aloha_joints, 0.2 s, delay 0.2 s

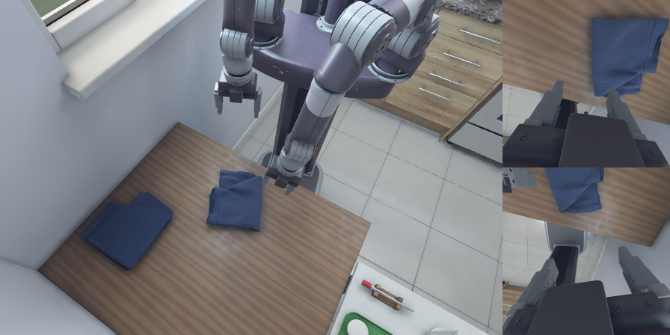R joints -2 7 21 139 0 13 -10, 279 -181 321, 0 0 -100, 21 -98 0, 94. L joints -28 41 39 85 38 12 -9, 390 -18 158, 2 -15 -99, 1 -99 15, 67. Torso joints 877. Base. Camera 807 15 957, -49 -14 -86, -32 95 3
[-0.489, 0.716, 0.687, 1.487, 0.666, 0.204, -0.153, 0.71, -0.037, 0.123, 0.373, 2.426, -0.002, 0.222, -0.175, 1.00, 0.877, 0.000, 0.000, 0.000]

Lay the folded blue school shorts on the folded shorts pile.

[-0.541, 0.830, 0.698, 1.363, 0.832, 0.172, -0.040, 0.67, -0.037, 0.123, 0.373, 2.425, 0.000, 0.223, -0.178, 1.00, 0.877, 0.000, 0.000, 0.000]
